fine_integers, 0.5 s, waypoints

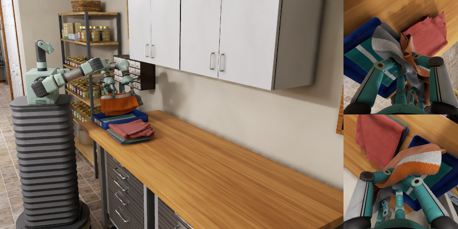R 494 11 224, 20 -36 -91, -29 87 -41, 21, tips 0 -22 145, -5 -1 143, -26 10 146. L 630 54 225, 14 -39 -91, 31 -86 41, 13, tips 0 28 147, 2 -5 145, -8 -5 143. Base. Camera 420 -2354 765, 21 94 -28, 98 -21 1
49422,1119,22439,-4985,28962,-6013,2067,0,-2226,14530,-535,-56,14310,-2557,974,14553,62967,5365,22507,26784,4751,1040,1252,0,2772,14681,200,-520,14540,-834,-452,14295,0,0,0

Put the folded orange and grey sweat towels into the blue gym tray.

49245,1373,22537,-4991,28941,-6051,542,0,-358,13635,-2338,-1363,12497,55,-1,13271,62810,5641,22556,26746,4759,1034,1035,0,394,13574,-1971,1151,12557,1113,667,12910,9,-15,-1
